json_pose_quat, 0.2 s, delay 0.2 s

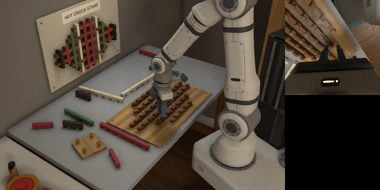R 155 -300 876, 0 -1 -100, 27 96 -1, 27. Base. Camera 803 534 1671, -46 -69 -56, -83 56 -2
{"arm": {"position": [0.155, -0.300, 0.876], "rotation": [0.001, 0.135, 0.991, -0.004], "gripper": 0.027}, "base": [0.000, 0.000, 0.000]}

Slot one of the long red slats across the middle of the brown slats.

{"arm": {"position": [0.206, -0.296, 0.876], "rotation": [0.004, 0.286, 0.958, -0.005]}}
